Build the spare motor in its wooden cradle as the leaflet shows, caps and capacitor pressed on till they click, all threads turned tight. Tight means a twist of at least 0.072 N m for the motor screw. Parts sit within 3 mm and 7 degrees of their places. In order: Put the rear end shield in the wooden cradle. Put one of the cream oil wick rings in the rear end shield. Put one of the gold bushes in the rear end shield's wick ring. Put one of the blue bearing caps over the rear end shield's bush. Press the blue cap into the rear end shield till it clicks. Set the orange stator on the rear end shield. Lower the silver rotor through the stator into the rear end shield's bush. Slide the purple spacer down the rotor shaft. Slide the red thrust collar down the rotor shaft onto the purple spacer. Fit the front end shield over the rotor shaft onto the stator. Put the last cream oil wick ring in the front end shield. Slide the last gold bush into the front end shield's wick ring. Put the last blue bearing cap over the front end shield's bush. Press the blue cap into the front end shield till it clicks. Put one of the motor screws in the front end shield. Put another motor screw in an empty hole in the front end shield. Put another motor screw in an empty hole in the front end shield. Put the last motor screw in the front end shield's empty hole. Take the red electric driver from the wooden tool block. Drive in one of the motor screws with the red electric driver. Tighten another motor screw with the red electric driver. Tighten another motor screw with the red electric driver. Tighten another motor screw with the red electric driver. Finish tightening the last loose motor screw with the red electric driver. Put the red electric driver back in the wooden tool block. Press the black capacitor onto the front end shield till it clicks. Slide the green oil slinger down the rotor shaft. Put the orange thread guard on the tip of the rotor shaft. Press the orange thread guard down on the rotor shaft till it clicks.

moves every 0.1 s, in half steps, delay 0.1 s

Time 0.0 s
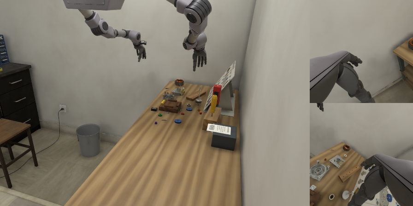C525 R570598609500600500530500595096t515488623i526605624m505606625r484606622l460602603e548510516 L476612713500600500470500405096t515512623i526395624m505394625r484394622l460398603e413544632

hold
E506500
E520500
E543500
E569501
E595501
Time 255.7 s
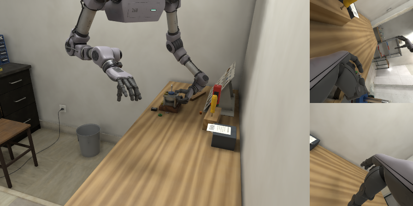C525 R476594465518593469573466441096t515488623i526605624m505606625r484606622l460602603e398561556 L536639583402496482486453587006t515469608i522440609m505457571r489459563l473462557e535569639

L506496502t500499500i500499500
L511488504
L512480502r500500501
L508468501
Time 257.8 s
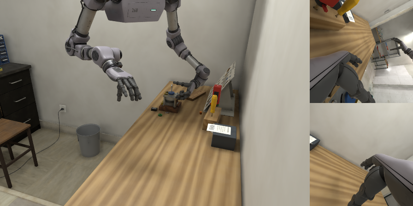C525 R476594465518593469573466441096t515488623i526605624m505606625r484606622l460602603e398561556 L538628583402496483487453587096t515512623i526395624m505394626r489460566l473462559e536564649

hold
hold
L500482500t500498501i499506501m500502500
L500462500t500494501i499509501m500505500
L501442503t500491501i499511501m500508500
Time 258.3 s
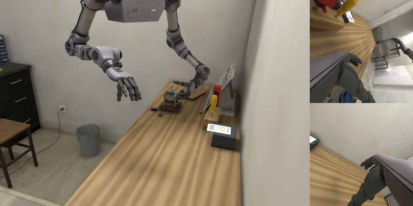C525 R476594465518593469573466441096t515488623i526605624m505606625r484606622l460602603e398561556 L538626583402496483487453587096t515511623i526398625m505395625r489460566l473462559e536563650

L502430501t499490501i499510500m500510500
L500424500t499490500i499506500m500511500
L500428500t500490500i500505500m500511500
L500436500t500496500i500504500m500505500
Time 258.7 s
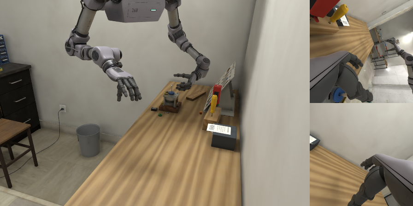C525 R476594465518593469573466441096t515488623i526605624m505606625r484606622l460602603e398561555 L538610583402496483487453587072t515497624i524410625m505409625r489460566l473462559e540552663

L500448500t500496500m500505500
L500460500t500494500i500503500m500502500r500500499
L500472500t500499500i500501500m500501500r500500499
L500486500t500498500i500502500m500502500r500500499
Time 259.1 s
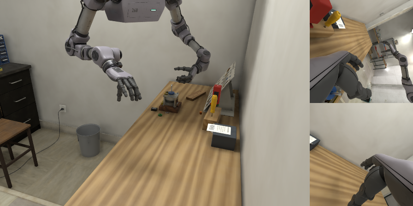C525 R476594465518593469573466441096t515488623i526605624m505606625r484606622l460602603e398561556 L538602583402496483487453587064t515492624i524414625m505413625r489460566l473462559e545546667

Lt500501500i500499500m500501500r500500501
Li500499500r500500501
L500500500i500499500
hold
B498495505
B495486513
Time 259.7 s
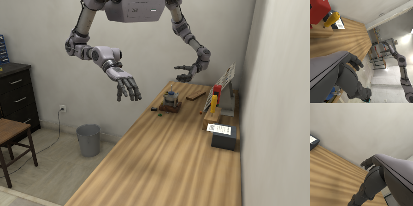C525 R476594465518593469573466441096t515488623i526605624m505606625r484606622l460602603e398561555 L538601583402496482487453587064t515492624i524414625m505414625r489460566l473462559e545544668

B492474522
B489463531
B486454539
B484446546
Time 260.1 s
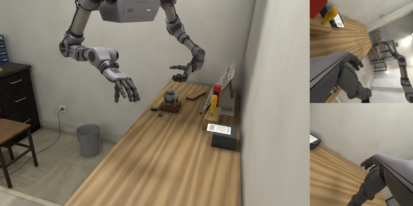C525 R473594460520593471577466446096t515488623i526605624m505606625r484606622l460602603e387561543 L527601583403496476480453586064t515493624i524414625m505414625r489460566l473462559e524544667

B483441550
B482436555
B481432558
B481432558
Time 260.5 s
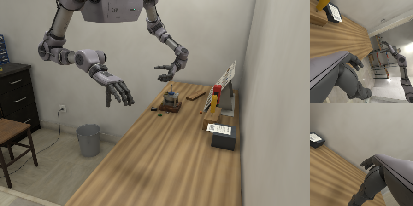C525 R468594451524593473583466456096t515488623i526605624m505606625r484606622l460602603e373561524 L505601579407496463470453583064t515493624i524414625m505414625r489460566l473462559e496544663

B481433558
B481436555
B482439553
B484445547
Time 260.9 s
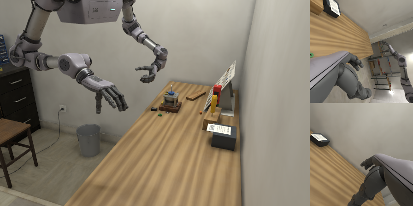C525 R462594436528593478590466472096t515488623i526605624m505606625r484606622l460602603e355561487 L476601568415496447455453576064t515493624i524414625m505414625r489460566l473462559e447544649

B486453541
B489463532
B492474523
B495484514
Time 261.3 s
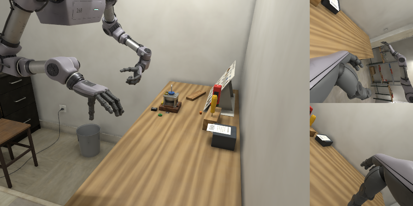C525 R461594426530593481593466482096t515488623i526605624m505606625r484606622l460602603e349561468 L459601560422496438447453570064t515493624i524414625m505414625r489460566l473462559e425544638

hold
hold
hold
hold
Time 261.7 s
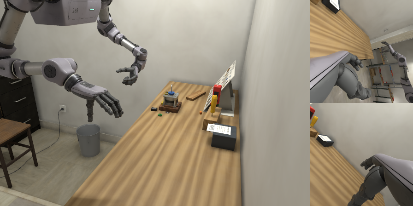C525 R461594425531593482593466484096t515488623i526605624m505606625r484606622l460602603e348561466 L457601558423496437446453570064t515493624i524414625m505414625r489460566l473462559e423544636

hold
hold
L506480500503500495500
L517462501509500489500
